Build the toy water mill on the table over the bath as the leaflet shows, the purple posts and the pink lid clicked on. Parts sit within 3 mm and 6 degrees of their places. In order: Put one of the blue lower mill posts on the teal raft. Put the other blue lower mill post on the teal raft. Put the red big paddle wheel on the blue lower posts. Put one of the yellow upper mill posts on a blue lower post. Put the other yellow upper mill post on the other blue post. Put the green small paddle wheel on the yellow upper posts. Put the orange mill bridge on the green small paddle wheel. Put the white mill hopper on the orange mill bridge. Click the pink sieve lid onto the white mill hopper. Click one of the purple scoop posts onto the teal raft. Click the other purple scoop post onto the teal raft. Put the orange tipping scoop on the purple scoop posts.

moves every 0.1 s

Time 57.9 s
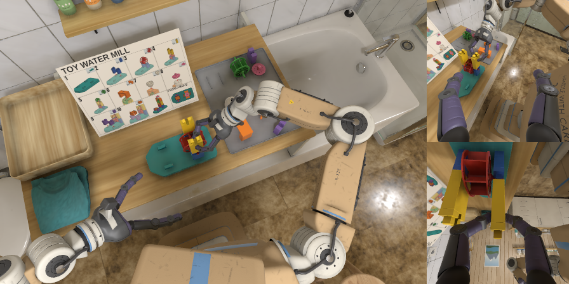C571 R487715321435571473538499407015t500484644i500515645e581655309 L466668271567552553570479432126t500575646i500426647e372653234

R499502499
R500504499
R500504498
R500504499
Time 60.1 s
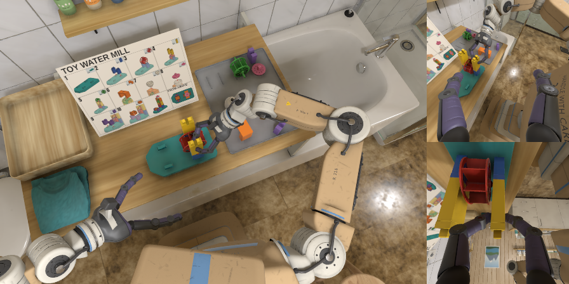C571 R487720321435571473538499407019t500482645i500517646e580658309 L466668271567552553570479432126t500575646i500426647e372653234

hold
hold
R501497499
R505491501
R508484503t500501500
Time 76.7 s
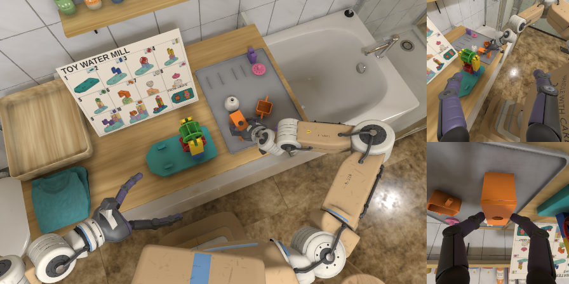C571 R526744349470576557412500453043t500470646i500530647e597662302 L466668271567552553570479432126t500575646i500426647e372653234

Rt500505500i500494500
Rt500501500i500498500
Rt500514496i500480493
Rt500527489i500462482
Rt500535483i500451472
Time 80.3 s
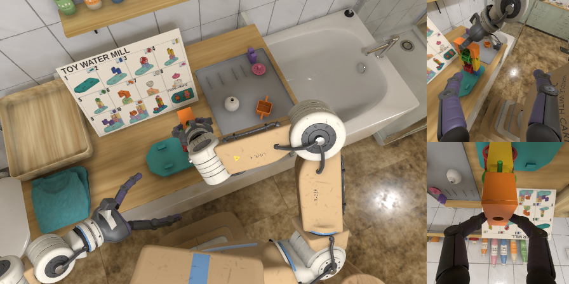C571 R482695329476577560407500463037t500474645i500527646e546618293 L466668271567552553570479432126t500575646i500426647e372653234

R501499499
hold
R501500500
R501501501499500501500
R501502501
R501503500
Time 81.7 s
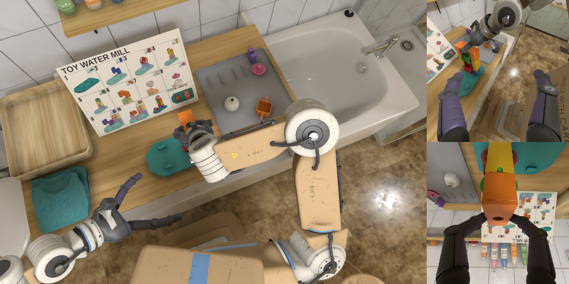C571 R482700330475577559407499463037t500474645i500527646e545621296 L466668271567552553570479432126t500575646i500426647e372653234

hold
R501499498
Rt500526490i500461482
R501499498t500509497i500485496
Rt500499500i500501500
Rt500497500i500503500
Rt500496500i500504500
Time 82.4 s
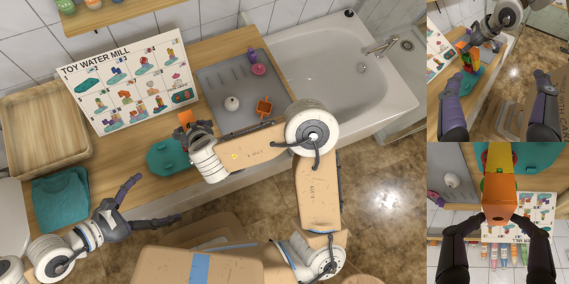C571 R482701329476577559407499463043t500470645i500530646e545621296 L466668271567552553570479432126t500575646i500426647e372653234

Rt500495500i500505500
R501499499
Rt500498501i500502500
R501497498
R503490495
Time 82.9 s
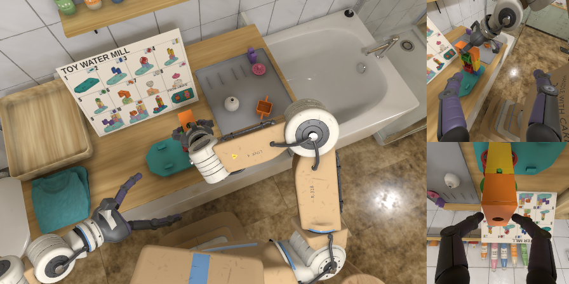C571 R482700329475577559407499463051t500466646i500533646e545621296 L466668271567552553570479432126t500575646i500426647e372653234

R505482492
R506476491500501501500
R507474492500503502500t500494500i500506500
R508480497499507507500t500490500i500510500e512490493
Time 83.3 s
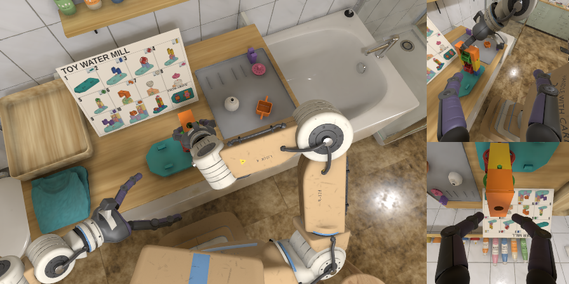C571 R484692326475576559407498464053t500465646i500534646e549616292 L466668271567552553570479432126t500575646i500426647e372653234

R511490503498512511500
R514500508498516516500i500505500
R516508511497519520500t500499500
R517513512496520523500
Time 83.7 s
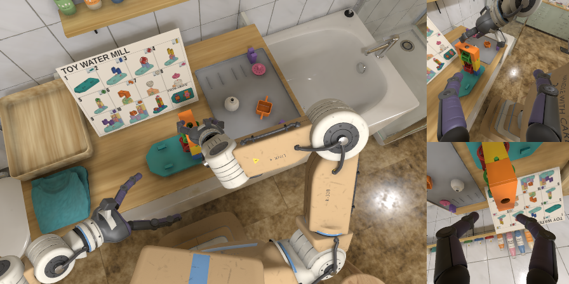C571 R489691329472573563404476485069t500457646i500543646e555617294 L466668271567552553570479432126t500575646i500426647e372653234

R517514512496520523500
R517516513495520524500
R516517513495519524500
R516518513494519524500
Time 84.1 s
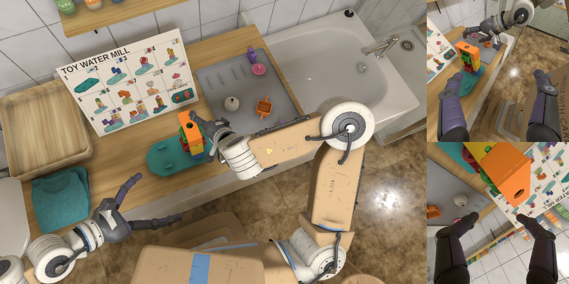C571 R496698335467567567418445514069t500457646i500543646e563625300 L466668271567552553570479432126t500575646i500426647e372653234

R517518513494518524500e522524512
R516518512494517525500
R516519513493517526500
R516519513493517525500
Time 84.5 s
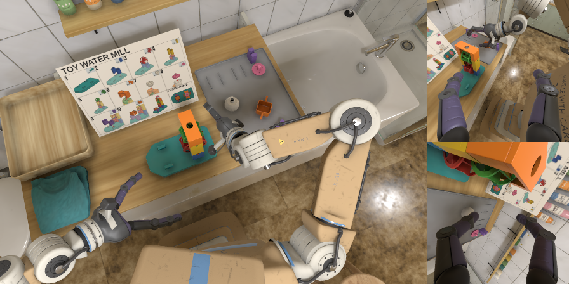C571 R502706341462560570450423539069t500457646i500543646e574636305 L466668271567552553570479432126t500575646i500426647e372653234

R516518512492516525500
R515519512492515526500
R515519513492514527500e548546491
R515518513491513526500
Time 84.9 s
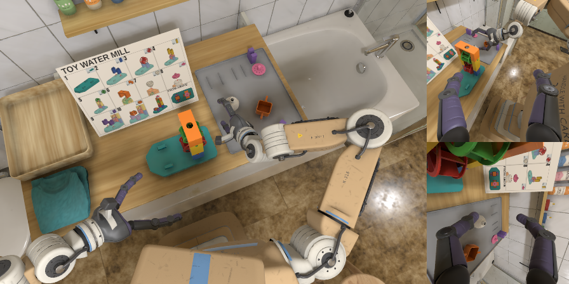C571 R508715347457554573491417556069t500457646i500543646e591653304 L466668271567552553570479432126t500575646i500426647e372653234

R515518513491513527500
R515517513491512527500
R515517514491512527500
R514517514491511527500
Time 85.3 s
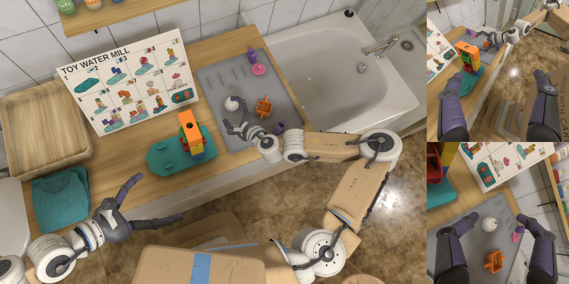C571 R515724353453547574533431565069t500457646i500543646e604668297 L466668271567552553570479432126t500575646i500426647e372653234

R514518514490510528500
R513519514490509528500
R513519514489509528500e500515498
R512520514489509527500e496514501
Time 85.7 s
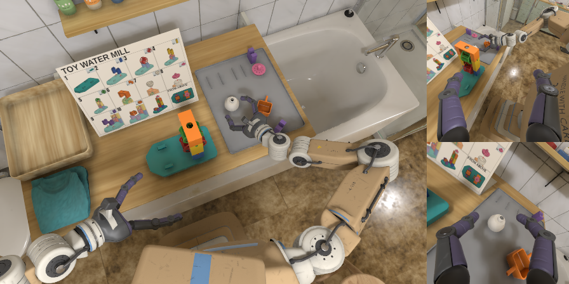C571 R522732360447539575565462565069t500457646i500543646e607676294 L466668271567552553570479432126t500575646i500426647e372653234

R510519514490508525500
R508518512491506521500
R506516511492505517500e494517501
R502514509495503511500e492517502
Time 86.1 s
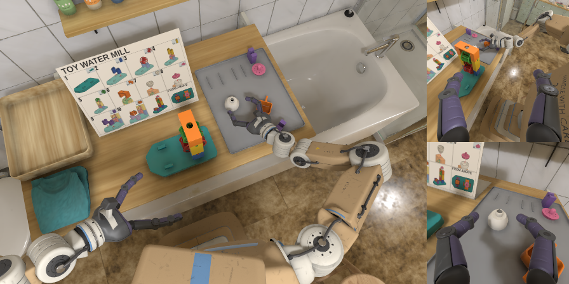C571 R525740366443532576579494561069t500457646i500543646e605682294 L466668271567552553570479432126t500575646i500426647e372653234

R499512507497502506500
R498505503
R499501500
hold
R499498499
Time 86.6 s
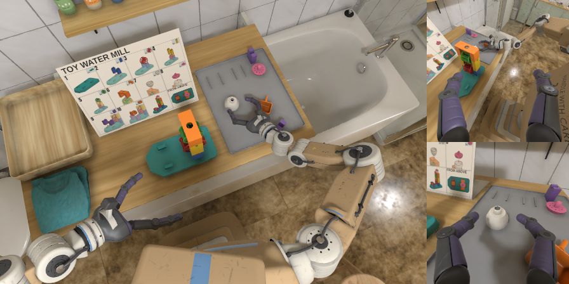C571 R525744368443531576580500560069t500457646i500543646e603685295 L466668271567552553570479432126t500575646i500426647e372653234

R498499500
R494506504501500500500
R491514509e485518505
R489518512e483522504
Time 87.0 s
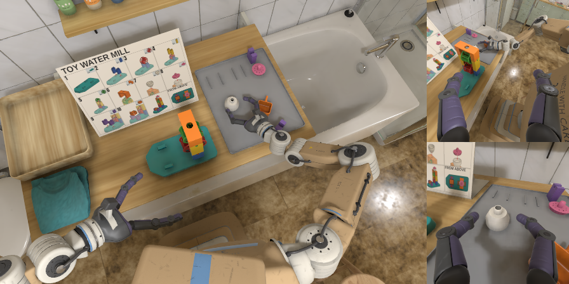C571 R523747370443531576580500560069t500457646i500543646e600688296 L466668271567552553570479432126t500575646i500426647e372653234

R490519511t500501500i500499500e482523503
R492514508t500506500i500492500e485517502
R495509505t500505500i500495500e490511501
R497504502t500505500i500495500
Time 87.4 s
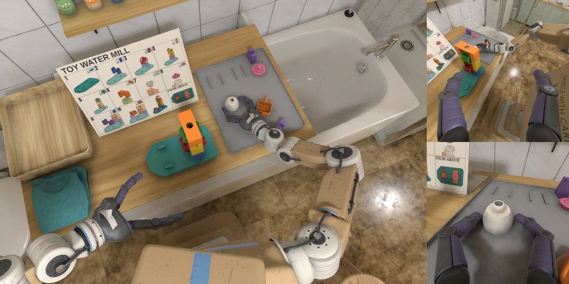C571 R520754375443531576580500560060t500461646i500538646e594695296 L466668271567552553570479432126t500575646i500426647e372653234

Rt500505500i500495500
Rt500505500i500495500
Rt500505500i500495500
Rt500506499i500491499
Rt500512497i500480496
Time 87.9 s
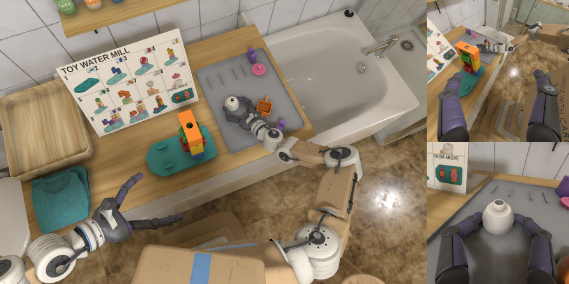C571 R520755375443531576580500560053t500465646i500535647e594696297 L466668271567552553570479432126t500575646i500426647e372653234

Rt500518495i500472492
R500497499
R500489499t500519495i500472492
R499478498501499500500e509493497
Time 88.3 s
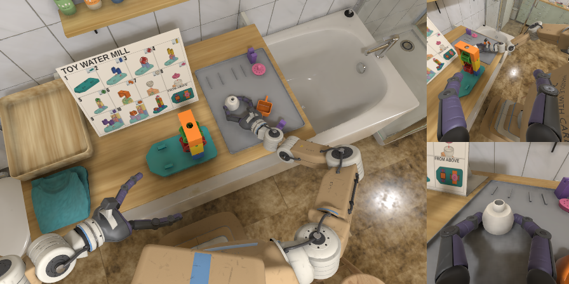C571 R520752375443531576580500560051t500466646i500534646e595695297 L466668271567552553570479432126t500575646i500426647e372653234

R497466496504497497500
R496460493508494493500
R493460490514490489500
R490464487519487485500
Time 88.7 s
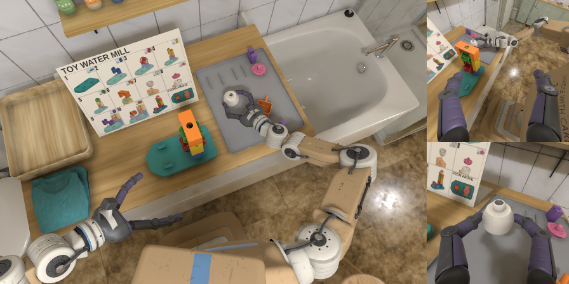C571 R517737372439527574572481567051t500466646i500534646e601689295 L466668271567552553570479432126t500575646i500426647e372653234

R489468485522486484500
R489472485523486484500
R489474485523486484500
R489475485524487485500
